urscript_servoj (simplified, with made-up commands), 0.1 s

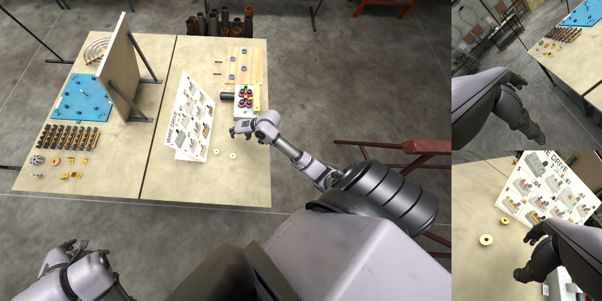R joints -14 25 118 39 -67 -24, 392 -309 93, 0 -1 -100, 82 57 0, 61, tips 15 10 124, 24 84 126, 5 88 125, -11 40 66, -27 38 59. L joints -3 29 140 2 -109 49, 380 393 288, 0 0 -100, -78 -63 0, 96, tips 15 12 123, 26 -105 124, 5 -106 125, -16 -106 122, -40 -102 103. Torso joints 637. Base. Camera 199 -34 842, 24 -21 -95, -66 -75 0
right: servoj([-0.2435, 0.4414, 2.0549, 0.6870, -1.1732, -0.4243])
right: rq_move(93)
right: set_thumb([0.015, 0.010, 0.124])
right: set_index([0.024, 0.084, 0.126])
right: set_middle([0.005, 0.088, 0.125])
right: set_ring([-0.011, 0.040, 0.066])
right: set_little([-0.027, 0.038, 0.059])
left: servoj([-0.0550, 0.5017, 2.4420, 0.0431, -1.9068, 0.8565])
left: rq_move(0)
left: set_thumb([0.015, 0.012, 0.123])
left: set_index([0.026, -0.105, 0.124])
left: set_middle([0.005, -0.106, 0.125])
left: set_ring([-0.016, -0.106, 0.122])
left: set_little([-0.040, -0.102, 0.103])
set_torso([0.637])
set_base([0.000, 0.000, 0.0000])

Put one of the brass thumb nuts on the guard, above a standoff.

right: servoj([-0.2775, 0.2385, 2.0877, 0.5349, -1.2248, -0.5049])
right: rq_move(138)
right: set_thumb([0.015, 0.017, 0.124])
right: set_index([0.023, 0.077, 0.125])
right: set_middle([0.005, 0.077, 0.125])
right: set_little([-0.027, 0.038, 0.058])
left: servoj([-0.0551, 0.5029, 2.4420, 0.0450, -1.9062, 0.8580])
